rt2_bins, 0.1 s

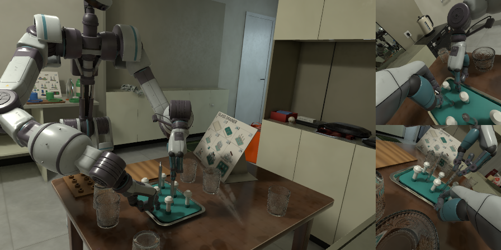R 721 7 23, -1 6 -100, -10 99 6, 0, tips 44 96 117, 40 136 150, 7 50 80. L 688 146 144, -1 -1 -100, -91 41 1, 0, tips 21 -44 153, 24 -72 155, 9 -56 87. Base. Camera 1494 -330 572, -81 53 -24, 53 85 7

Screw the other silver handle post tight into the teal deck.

0 128 128 128 128 128 128 255 128 128 128 128 128 128 128 128 128 128 128 128 128 128 128 255 127 127 127 129 129 128 128 128 128 128 128 128
